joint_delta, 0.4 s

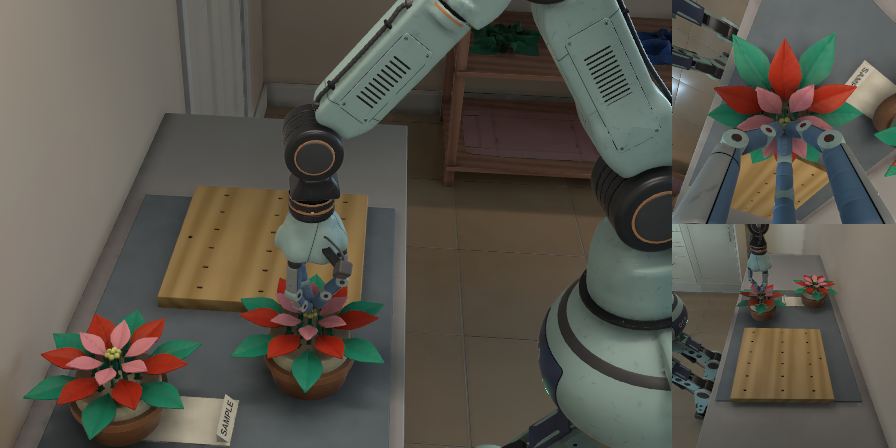R joints -8 15 116 -2 40 8, 406 63 152, 0 0 -100, 100 3 0, 2, tips 0 -10 147, 9 5 147, -5 4 145. Torso joints 254. Base. Camera 318 1021 976, 5 -81 -59, -100 -7 2

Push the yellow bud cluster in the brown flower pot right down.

R500485493501523499502t500501500i499500499m496500501 B500500500
